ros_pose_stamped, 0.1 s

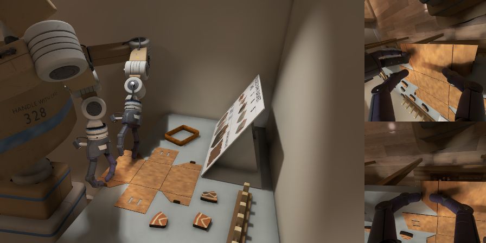R 312 -101 3, 14 -19 -97, 26 95 -15, 15, tips 0 -16 130, 0 15 131. L 351 18 42, 4 -62 -78, 23 77 -60, 70, tips 0 43 144, 0 -43 145. Base. Camera 576 -675 495, -6 91 -41, 99 9 6
right_pose: {position: {x: 0.3125, y: -0.1006, z: 0.0032}, orientation: {x: 0.126, y: 0.985, z: -0.085, w: 0.080}}
right_gripper: {position: 0.0146}
right_thumb: {thumb_x: 0.0000, thumb_y: -0.0161, thumb_z: 0.1304}
right_index: {index_x: 0.0000, index_y: 0.0151, index_z: 0.1306}
left_pose: {position: {x: 0.3506, y: 0.0181, z: 0.0416}, orientation: {x: 0.103, y: 0.938, z: -0.325, w: 0.058}}
left_gripper: {position: 0.0701}
left_thumb: {thumb_x: 0.0000, thumb_y: 0.0435, thumb_z: 0.1443}
left_index: {index_x: 0.0000, index_y: -0.0432, index_z: 0.1449}
base: {forward: 0.0000, left: 0.0000, turn_left: 0.000}

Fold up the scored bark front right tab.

right_pose: {position: {x: 0.3136, y: -0.0971, z: 0.0011}, orientation: {x: 0.128, y: 0.986, z: -0.068, w: 0.082}}
right_gripper: {position: 0.0225}
right_thumb: {thumb_x: 0.0000, thumb_y: -0.0163, thumb_z: 0.1309}
right_index: {index_x: 0.0000, index_y: 0.0228, index_z: 0.1351}
left_pose: {position: {x: 0.3493, y: 0.0169, z: 0.0372}, orientation: {x: 0.102, y: 0.937, z: -0.330, w: 0.055}}
left_gripper: {position: 0.0764}
left_thumb: {thumb_x: 0.0000, thumb_y: 0.0495, thumb_z: 0.1448}
left_index: {index_x: 0.0000, index_y: -0.0431, index_z: 0.1450}
base: {forward: 0.0000, left: 0.0001, turn_left: 0.000}
